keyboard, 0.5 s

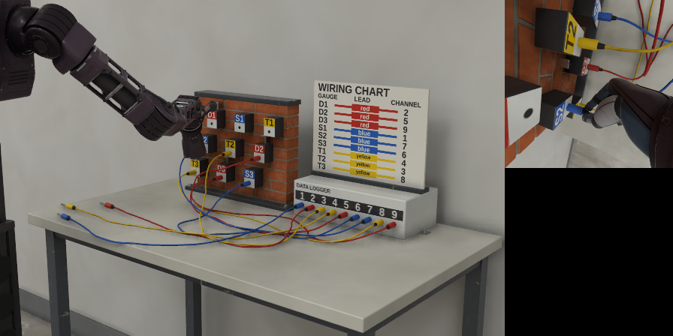R -167 420 2132, -20 36 91, 32 90 -29, 0, tips 8 34 104, 14 44 106, 5 38 53, -8 35 47, -18 35 42. Base. Camera 561, 0 22 98, 100 0 0

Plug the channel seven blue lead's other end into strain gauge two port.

> a9 f3 s6 z12 thumb -1 -31 9 index -5 33 9 middle 0 0 7 ring 0 -1 5 little 0 -1 4 B 1 0 0.0
